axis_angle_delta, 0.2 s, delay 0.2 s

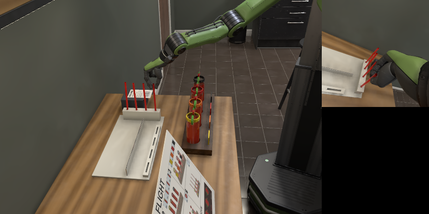R 533 -625 1028, 6 1 -100, 10 -100 0, 6, tips 15 35 124, 24 56 126, 6 56 125, -10 40 66. Base. Camera 1465 -6 1644, -71 -45 -55, -50 86 -6

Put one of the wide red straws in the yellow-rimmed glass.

position: 0.0 0.0 0.0; rotation: 0.71 -0.53 0.46 0.1; gripper: 0.0; thumb: 0.0 0.2 -0.1; index: 0.0 -0.4 0.0; middle: 0.0 -0.3 -0.1; ring: 0.0 -0.1 0.0
base: 0.0 0.0 0.0
